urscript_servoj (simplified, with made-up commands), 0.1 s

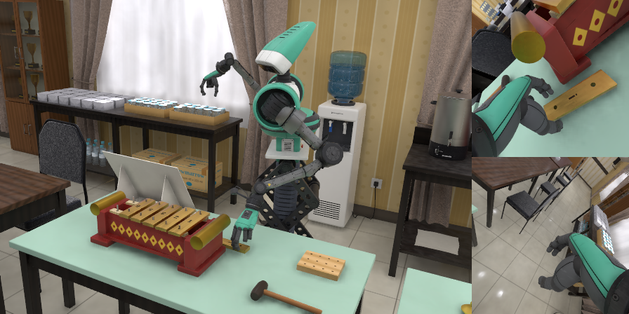R joints 44 63 -7 119 59 -104 37, 449 -346 464, 1 1 -100, 98 -19 1, 54, tips 15 12 125, 24 81 125, 7 81 126, -10 40 66, -21 39 59. L joints -54 -1 33 124 -5 -50 60, 104 483 30, 0 0 -100, -31 -95 0, 59, tips 15 -10 125, 23 -84 125, 6 -84 125, -10 -40 66, -22 -39 60. Torso joints 322. Base. Camera -136 1982 867, 17 -94 -30, -98 -19 4
right: servoj([0.7692, 1.0950, -0.1201, 2.0845, 1.0348, -1.8203, 0.6534])
right: rq_move(113)
right: set_thumb([0.015, 0.012, 0.125])
right: set_index([0.024, 0.081, 0.125])
right: set_middle([0.007, 0.081, 0.126])
right: set_ring([-0.010, 0.040, 0.066])
right: set_little([-0.021, 0.039, 0.059])
left: servoj([-0.9408, -0.0208, 0.5673, 2.1660, -0.0947, -0.8703, 1.0442])
left: rq_move(98)
left: set_thumb([0.015, -0.010, 0.125])
left: set_index([0.023, -0.084, 0.125])
left: set_middle([0.006, -0.084, 0.125])
left: set_ring([-0.010, -0.040, 0.066])
left: set_little([-0.022, -0.039, 0.060])
set_torso([0.322])
set_base([0.000, 0.000, 0.0000])

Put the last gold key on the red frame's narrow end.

right: servoj([0.7661, 1.0955, -0.1193, 2.0846, 1.0340, -1.8179, 0.6532])
right: rq_move(114)
right: set_thumb([0.015, 0.013, 0.125])
right: set_index([0.023, 0.081, 0.125])
right: set_middle([0.007, 0.082, 0.126])
right: set_ring([-0.010, 0.040, 0.065])
right: set_little([-0.021, 0.040, 0.059])
left: servoj([-0.9420, -0.0099, 0.5547, 2.1483, -0.1071, -0.8601, 1.0654])
left: set_thumb([0.015, -0.009, 0.125])
left: set_little([-0.021, -0.039, 0.059])
